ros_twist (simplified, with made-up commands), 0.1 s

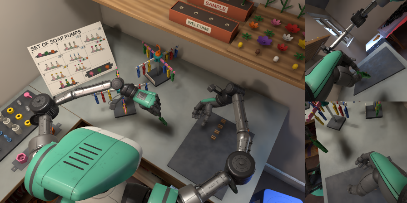R 539 -234 177, -69 16 -71, 64 60 -48, 63, tips 15 10 124, 21 89 125, 4 87 125, -13 88 122, -28 94 107. L 474 -50 224, 7 -52 -85, 18 85 -50, 0, tips 15 -36 125, 16 -58 125, 7 -45 62, -10 -43 56, -22 -42 51. Base. Camera -103 -246 1181, 54 20 -82, 35 -94 0

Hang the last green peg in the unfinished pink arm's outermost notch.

right_twist: {linear: {x: 0.117, y: -0.252, z: -0.056}, angular: {x: -0.21, y: -0.82, z: -0.08}}
right_gripper: {position: 0.049}
right_thumb: {thumb_x: 0.000, thumb_y: 0.000, thumb_z: 0.000}
right_index: {index_x: 0.000, index_y: 0.000, index_z: 0.000}
right_middle: {middle_x: 0.000, middle_y: 0.000, middle_z: 0.000}
right_ring: {ring_x: 0.000, ring_y: 0.000, ring_z: 0.000}
right_little: {little_x: -0.002, little_y: -0.038, little_z: -0.002}
left_twist: {linear: {x: 0.021, y: 0.130, z: -0.006}, angular: {x: 0.53, y: 0.25, z: 0.77}}
left_gripper: {position: 0.000}
left_thumb: {thumb_x: 0.000, thumb_y: 0.000, thumb_z: 0.000}
left_index: {index_x: 0.000, index_y: 0.000, index_z: 0.000}
left_middle: {middle_x: 0.000, middle_y: 0.000, middle_z: 0.000}
left_ring: {ring_x: 0.000, ring_y: 0.000, ring_z: 0.000}
left_little: {little_x: 0.000, little_y: 0.000, little_z: 0.000}
cmd_vel: {linear: {x: 0.000, y: 0.000}, angular: {z: 0.00}}
